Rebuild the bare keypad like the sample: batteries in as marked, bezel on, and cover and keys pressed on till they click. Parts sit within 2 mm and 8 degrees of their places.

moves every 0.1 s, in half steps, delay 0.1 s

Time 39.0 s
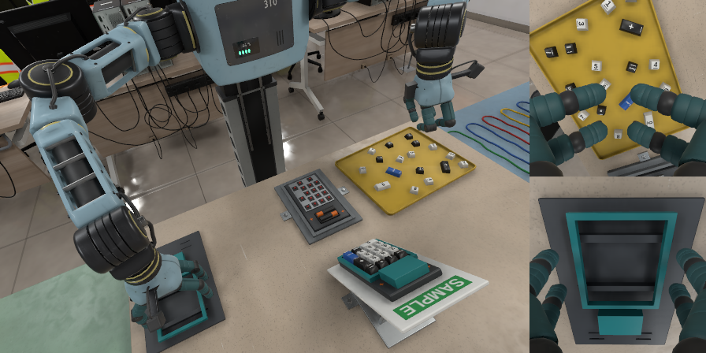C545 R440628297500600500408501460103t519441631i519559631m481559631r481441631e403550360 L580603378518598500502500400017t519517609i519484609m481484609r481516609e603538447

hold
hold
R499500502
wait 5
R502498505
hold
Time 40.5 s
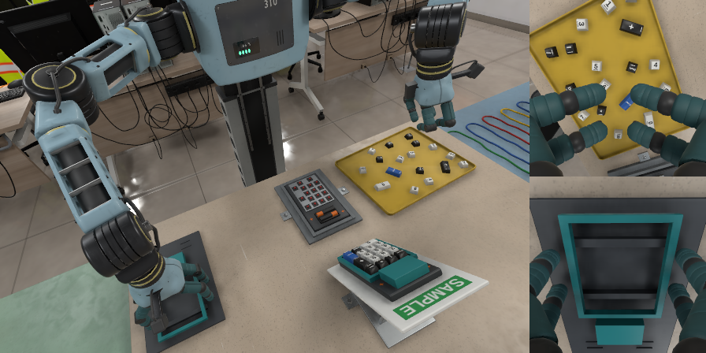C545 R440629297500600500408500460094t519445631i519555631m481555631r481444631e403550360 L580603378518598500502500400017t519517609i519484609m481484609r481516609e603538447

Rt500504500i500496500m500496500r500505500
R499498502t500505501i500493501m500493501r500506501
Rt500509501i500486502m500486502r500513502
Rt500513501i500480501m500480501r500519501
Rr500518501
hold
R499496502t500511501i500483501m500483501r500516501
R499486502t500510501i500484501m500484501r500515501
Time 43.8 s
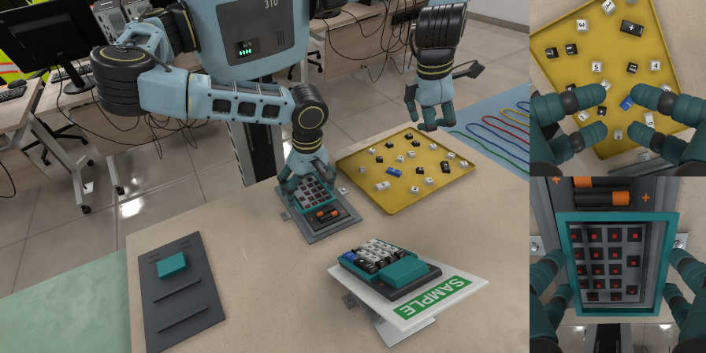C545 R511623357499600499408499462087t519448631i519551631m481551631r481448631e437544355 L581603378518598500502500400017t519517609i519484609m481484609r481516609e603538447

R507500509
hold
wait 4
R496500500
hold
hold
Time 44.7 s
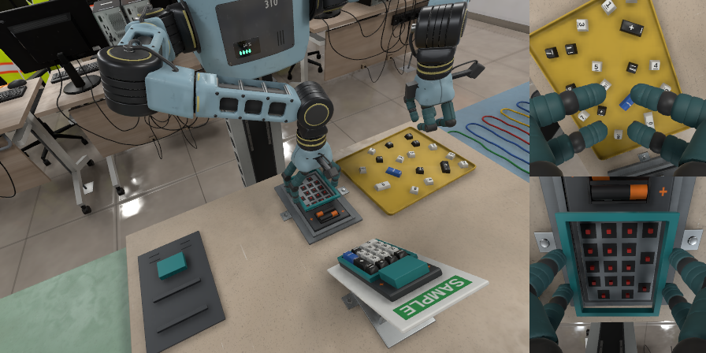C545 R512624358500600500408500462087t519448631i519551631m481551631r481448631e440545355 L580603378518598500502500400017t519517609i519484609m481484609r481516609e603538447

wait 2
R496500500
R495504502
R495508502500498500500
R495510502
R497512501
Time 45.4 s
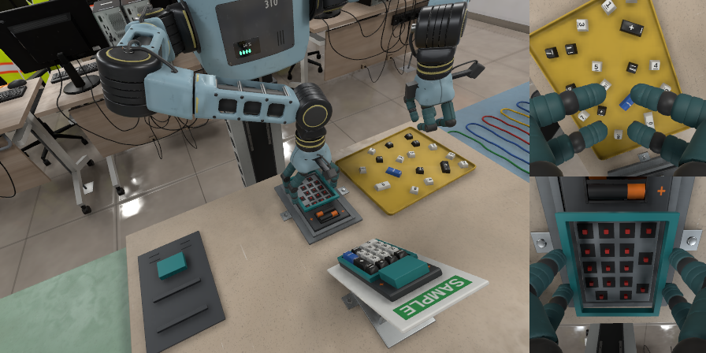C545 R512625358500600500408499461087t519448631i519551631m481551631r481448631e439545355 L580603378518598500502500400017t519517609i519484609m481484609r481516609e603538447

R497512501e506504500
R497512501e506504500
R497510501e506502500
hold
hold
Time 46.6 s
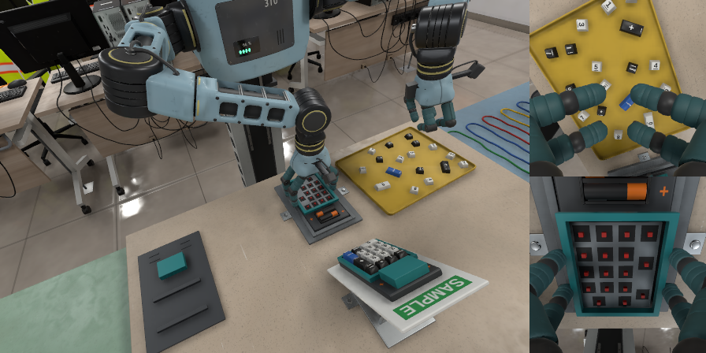C545 R512626358500600500408500461087t519449631i519551631m481551631r481448631e440545355 L580603378517598500502500400017t519517609i519484609m481484609r481516609e603538447

R498498504
R498502504
R499506502
R499508502
R499508502
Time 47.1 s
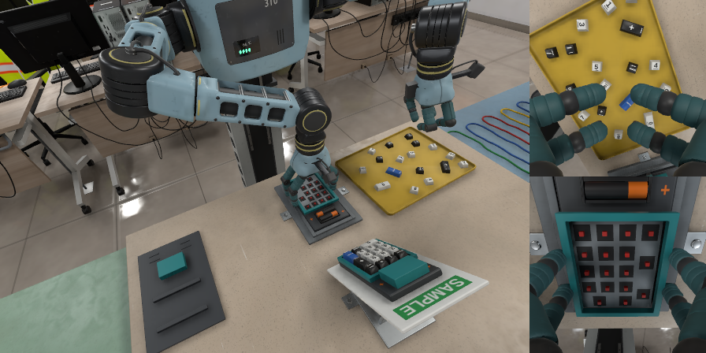C545 R512627358500600500408500461087t519449631i519551631m481551631r481448631e440546355 L580603378518598500502500400017t519517609i519484609m481484609r481516609e603538447

hold
R497506501
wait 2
R497500501
R497496501
R497494501
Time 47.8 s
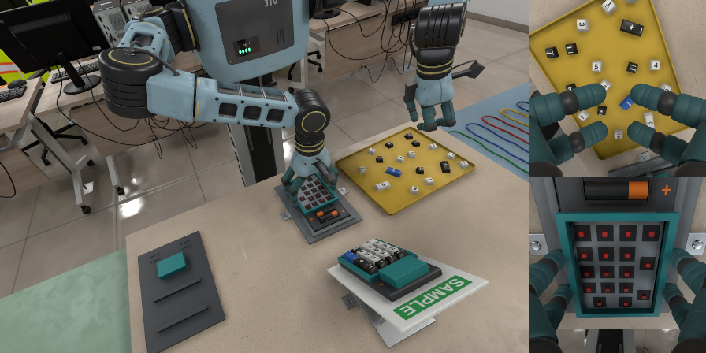C545 R512627358500600500408500461087t519449631i519552631m481551631r481448631e439546355 L580603378518598500502500400017t519517609i519484609m481484609r481516609e603538447

hold
R499496502
L497498503
R499502502500502500500
R497506501
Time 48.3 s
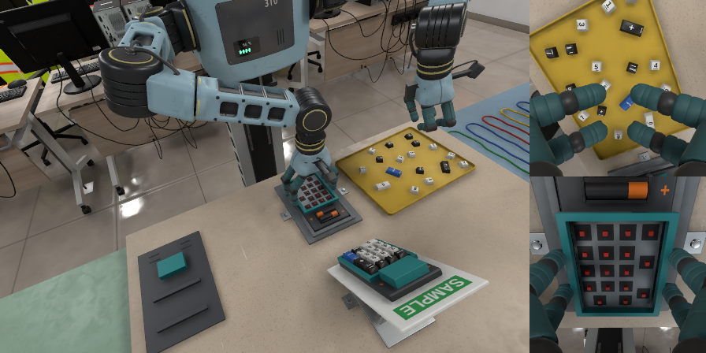C545 R512626358500600500408499461087t519449631i519552631m481551631r481448631e440545355 L580603378518598500502500400017t519517609i519484609m481484609r481516609e603538447

R497508501
R497508501
hold
hold
hold
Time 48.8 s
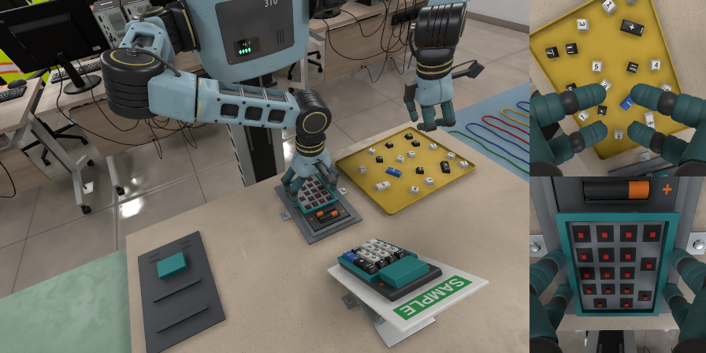C545 R512628358500600500408500461087t519449631i519552631m481551631r481448631e440546355 L580603378518598500502500400017t519517609i519484609m481484609r481516609e603538447

hold
Rt500505501i500493501m500493501r500507501
R497498501t500501500i500501500m500501500r500501500
Rt500498500i500502500m500502500r500498500
R497494501t500496500i500504500m500504500r500496500
R497484501t500496500i500504500m500504500r500496500
R497472501t500497500i500503500
R497470501t500498500
R499474502i500501500
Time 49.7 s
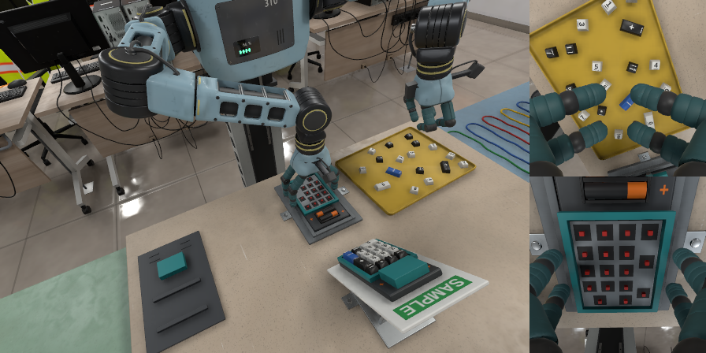C545 R512625358500600500408500461097t519443631i519557631m481557631r481443631e439544355 L580603378518598500502500400017t519517609i519484609m481484609r481516609e603538447

Rm500501500
Rr500499500
hold
R497498501
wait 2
Ri500501500
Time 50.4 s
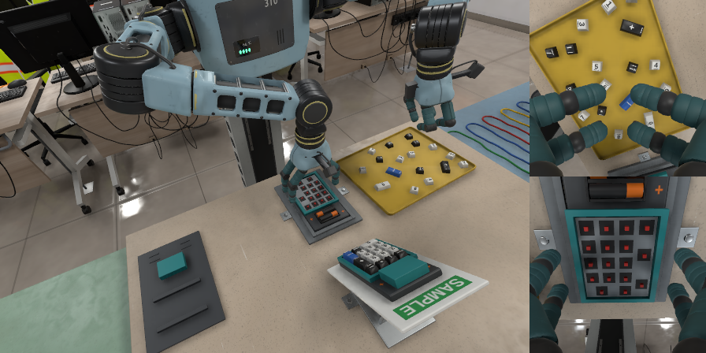C545 R512622359500600500408500462099t519442631i519558631m481558631r481442631e439544355 L580603378518598500502500400017t519517609i519484609m481484609r481516609e603538447

Rt500497500i500503500m500503500r500498500
Rt500494500i500506500m500506500r500495500
Rt500493500i500507500m500507500r500493500
Rt500494500i500506500m500506500r500494500
Rt500497500r500496500
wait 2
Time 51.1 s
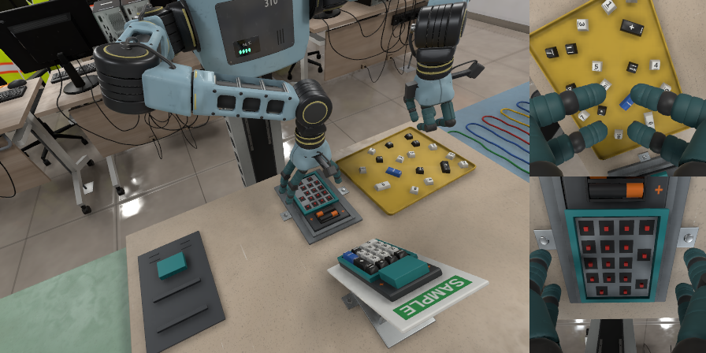C545 R512622358500600500408500462112t519434631i519566631m481566631r481434631e439544355 L580603378518598500502500400017t519517609i519484609m481484609r481516609e603538447

hold
R492498499500502500500t500512500i500488500m500488500r500512500
R483498493500508500500
R460498481500520500500t500511500i500489500m500489500r500511500
R435500468500534500500t500511499i500490499m500490499r500510499
R405500453500550500500t500511500i500489500m500489500r500511500
R385500443500562500500t500511500i500489500m500489500r500511500
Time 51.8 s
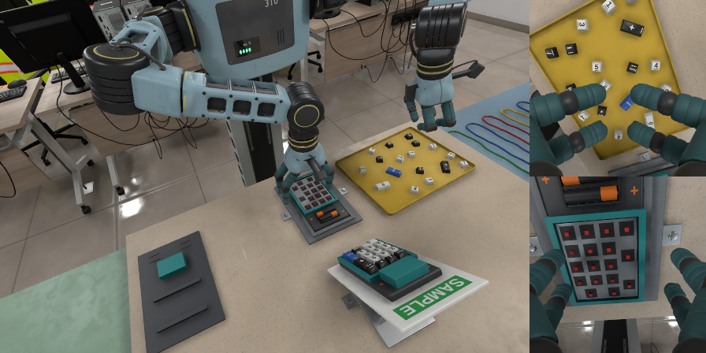C545 R505622355500600500403500474085t519450631i519551631m481551631r481449631e430543354 L581603378517598500502500400017t519517609i519484609m481484609r481516609e603538447

R372498438500570500500t500512500i500489500m500489500r500511500e388492514
R368500436500572500500t500512500i500489500m500489500r500511500e391492522
R369498434500574500500t500505500i500489500m500489500r500511500
R369498434502574501500t500504500i500496500m500495500r500504500
R367500434501574503500t500502500i500495500m500495500r500505500
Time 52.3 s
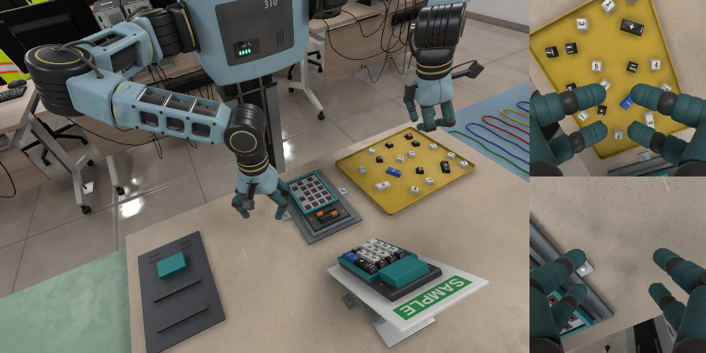C545 R478622341501600500403501525055t519465631i519536631m481536631r481464631e405542359 L580603378517598500502500400017t519517609i519484609m481484609r481516609e603539447

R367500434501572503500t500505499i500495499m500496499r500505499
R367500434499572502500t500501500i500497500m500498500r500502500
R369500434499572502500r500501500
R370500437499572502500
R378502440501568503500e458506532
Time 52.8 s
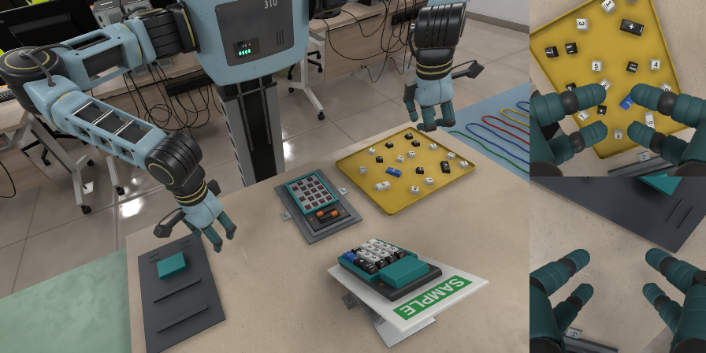C545 R450622326501600500430500571049t519468631i519532631m481533631r481468631e388545369 L580603378518598500502500400017t519517609i519484609m481484609r481516609e603539447

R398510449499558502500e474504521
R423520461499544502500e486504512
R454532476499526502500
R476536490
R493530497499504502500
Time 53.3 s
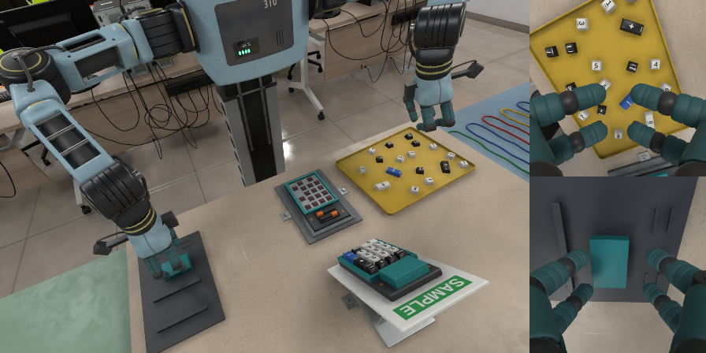C545 R432626317501600501459499591049t519467631i519532631m481533631r481468631e385547371 L580603378518598500502500400017t519517609i519484609m481484609r481516609e603538447

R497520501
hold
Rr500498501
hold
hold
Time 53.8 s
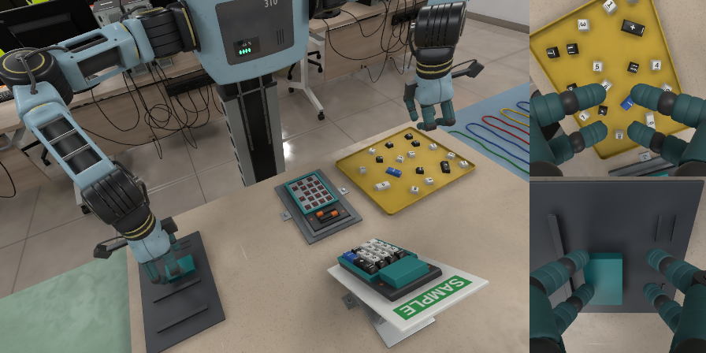C545 R432628316501600499460502592049t519468631i519532631m481533631r481469630e384547372 L580603378518598500502499400017t519517609i519484609m481484609r481516609e603538447

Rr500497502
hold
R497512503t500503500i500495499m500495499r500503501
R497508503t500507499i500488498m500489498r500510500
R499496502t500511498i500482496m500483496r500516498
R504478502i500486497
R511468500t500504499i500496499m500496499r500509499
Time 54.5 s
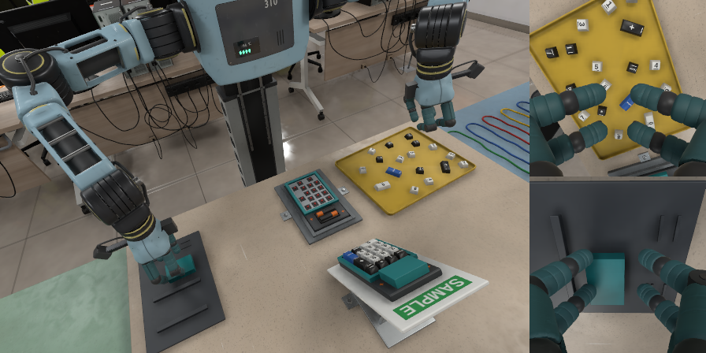C545 R432628316501600500460501592029t519475630i519520629m481521629r481475630e384547371 L580603378518598500502500400017t519517609i519484609m481484609r481516609e603539447

R523464497t500493502i500513503m500511503r500490502 L498496504500500500500
R528480495i500514503m500513503 L500498504
R524502495r500489502
R514522497
R506534500t500499500
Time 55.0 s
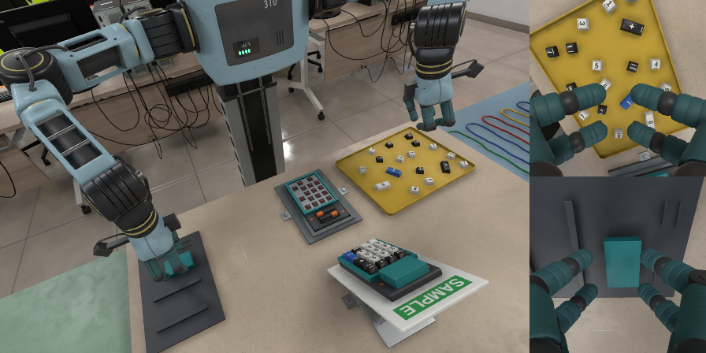C545 R436624315500600501460499592043t519470631i519529631m481529631r481470631e388546369 L580603378518598500502500400017t519517609i519484609m481484609r481516609e603538447

R501532503
R499524502
R499516502
Ri500501500
hold
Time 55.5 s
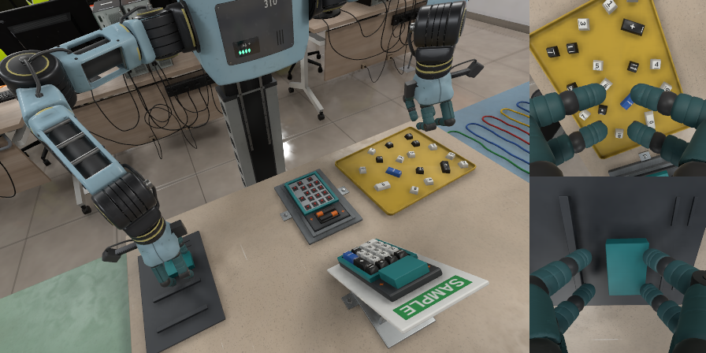C545 R437628315500600501460499592044t519470631i519529631m481530630r481470631e389547368 L580603379518598500502500400017t519517609i519484609m481484609r481516609e603538447

hold
R499510502m500501501
R499508502
R497502501i500502502m500501502
R497498501m500502502
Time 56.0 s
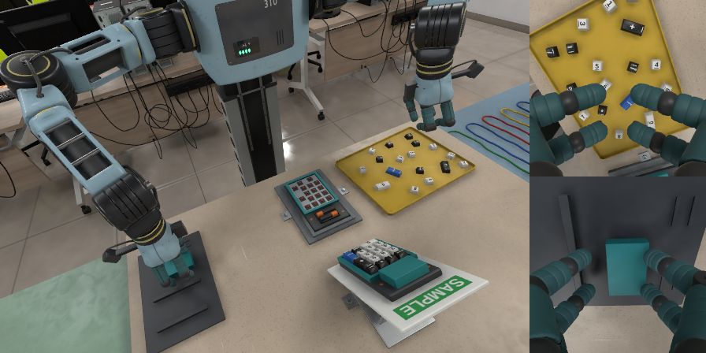C545 R437628315499600501460498591045t519470631i519530630m481530630r481470631e389547368 L580603378518598500502500400017t519517609i519484609m481484609r481516609e603539447

R497496503
R497494503
R497494503
hold
R499496502i500499500
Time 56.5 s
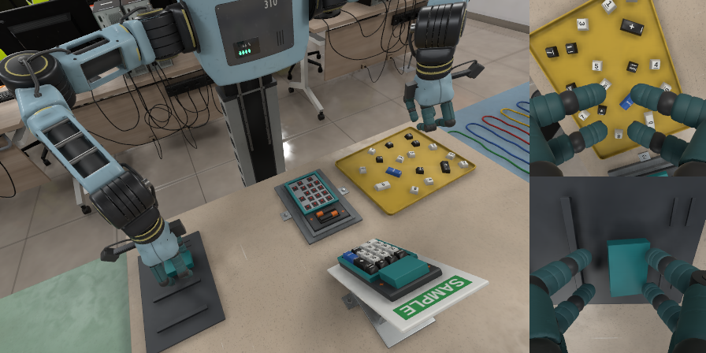C545 R436627315500600501460499592046t519470631i519532632m481532632r481470631e388547369 L580603378518598500502500400017t519517609i519484609m481484609r481516609e603538447

Ri500499499m500499499
hold
Ri500499499
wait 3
R501498503
R503498503
hold
hold
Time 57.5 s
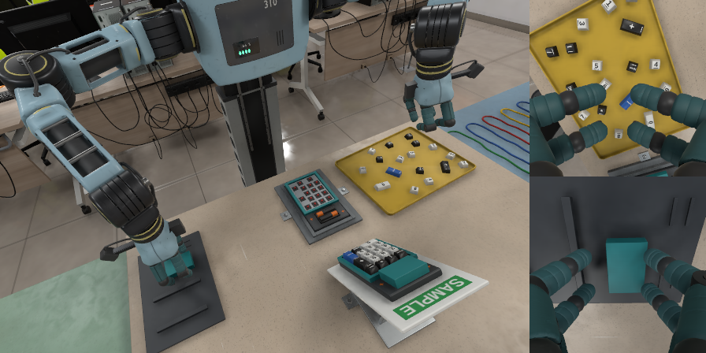C545 R437627315500600501460499592045t519470631i519530631m481531631r481470631e388546369 L580603378518598500502500400017t519517609i519484609m481484609r481516609e603538447

hold
R500498504t500498500i500502500m500502500r500498500
R499498508500498500500
R497498512
R496500514500496500500
hold
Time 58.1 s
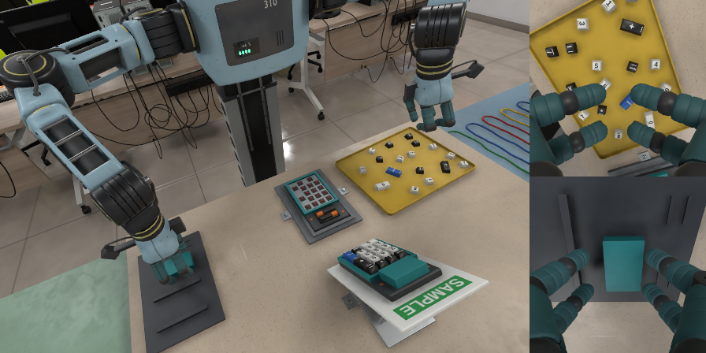C545 R436627316500600501459499591048t519468631i519532631m481532631r481468631e387547369 L580603378518598500502500400017t519517609i519484609m481484609r481516609e603538447

R499504508
R498510504
R498516504
R499514502
R499510502
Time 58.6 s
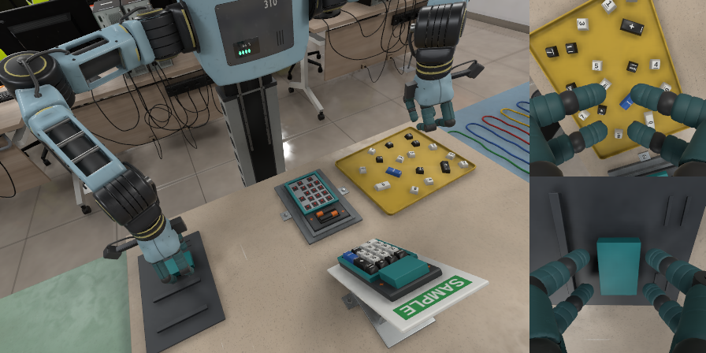C545 R436629317500600501458499591048t519468631i519532631m481532631r481468631e387547369 L580603378518598500502500400017t519517609i519484609m481484609r481516609e603538447

R501506503
R501502503
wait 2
R499498502500502500500t500505500i500495500m500495500r500505500
R497498503
Rt500505500m500495500r500505500
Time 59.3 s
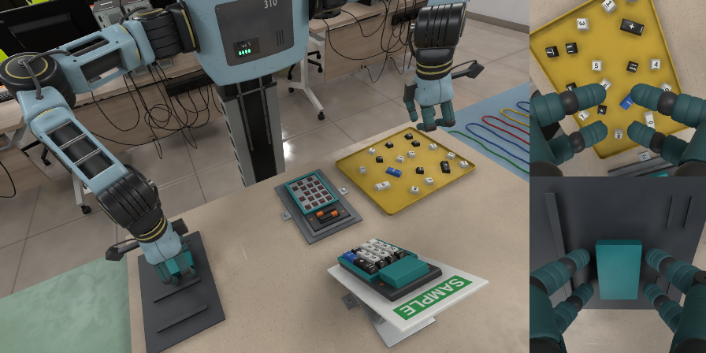C545 R436630317500600501458499591044t519470631i519530631m481531631r481470631e387547369 L580603378518598500502500400017t519517609i519484609m481484609r481516609e603538447

Rt500506500i500495500m500495500r500505500
Ri500495500m500495500r500505500
Rt500503499i500496499m500495499r500505499
Rt500506498i500490498m500490498r500510498
Rt500510496i500483495m500484495r500516495
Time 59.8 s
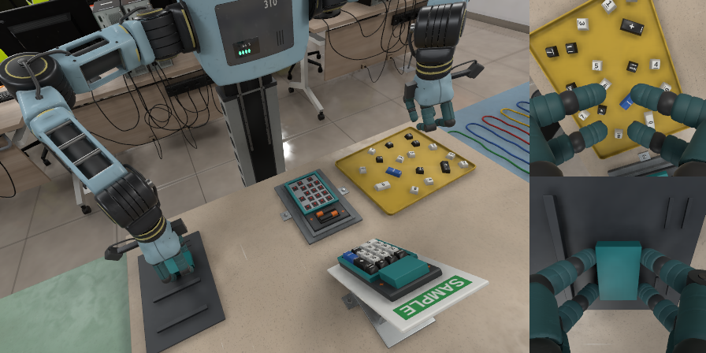C545 R436630317500600501459499591035t519475631i519526631m481526631r481475631e387547369 L580603378518598500502500400017t519517609i519484609m481484609r481516609e603538447

Rt500511497i500483495m500484495r500516495
Rt500510497m500484495
R501494503
R501488503
R501474503e499488502
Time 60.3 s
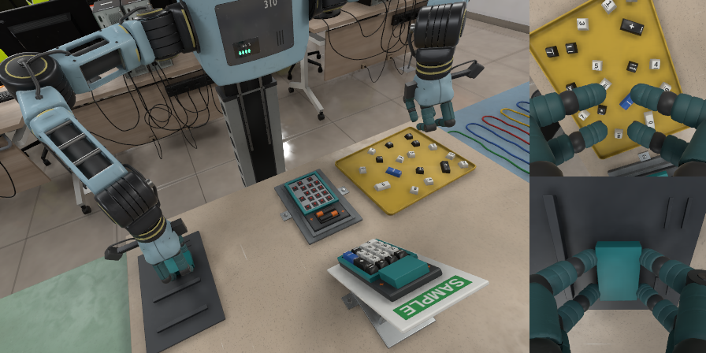C545 R436629317500600501459499591033t519476630i519525631m481525631r481476631e387547369 L580603378518598500502500400017t519517609i519484609m481484609r481516609e603538447

R505462504e499482502
R517458507
R534462512
R558474518500502500500
R577486524
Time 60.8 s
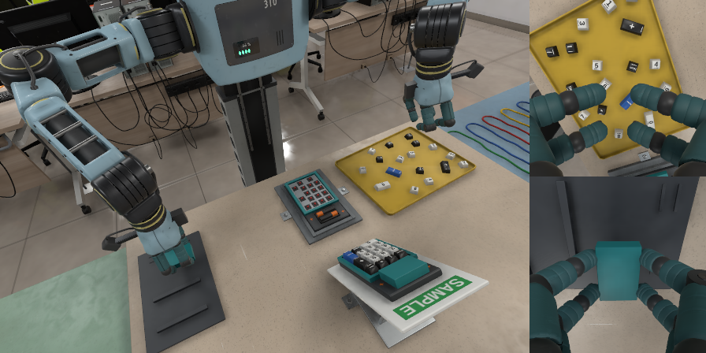C545 R441622318500600500459499591033t519476630i519525631m481525631r481476631e388544369 L580603378518598500502500400017t519517609i519484609m481484609r481516609e603538447

R594494529
R606498531
R610498533
R612500534
R611500536e577492465
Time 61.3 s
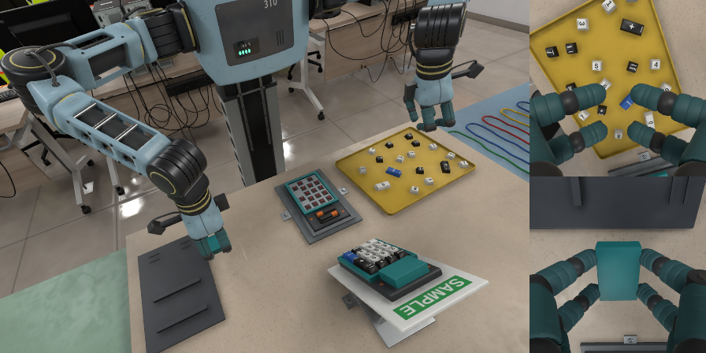C545 R463621325499600501460499592033t519476630i519525631m481525631r481476631e400543361 L580603378518598500502500400017t519517609i519484609m481484609r481516609e603538447

R611498536501502498500
R610498533
R610498533
R610500533
R610498533498502499500
